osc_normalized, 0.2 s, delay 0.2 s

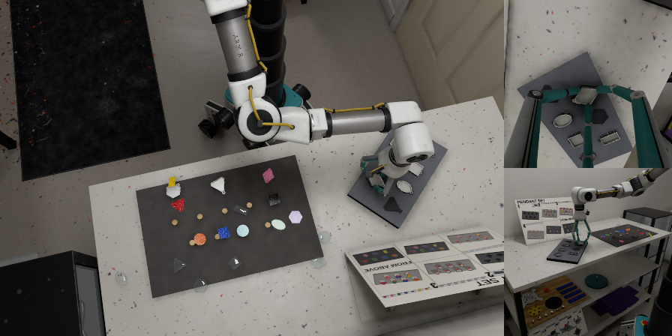R 572 -158 41, -3 -1 -100, -64 77 1, 37, tips 0 -25 199, 22 13 199, -20 12 199. Base. Camera 544 -661 1242, -21 22 -95, 74 67 -1

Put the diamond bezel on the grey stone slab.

[0.005, 0.002, -0.018, -0.010, 0.000, 0.000, 0.75, 0.000, 0.000, 0.000, 0.000, 0.000, 0.000, 0.000, 0.000, 0.000, 0.000, 0.000, 0.000]
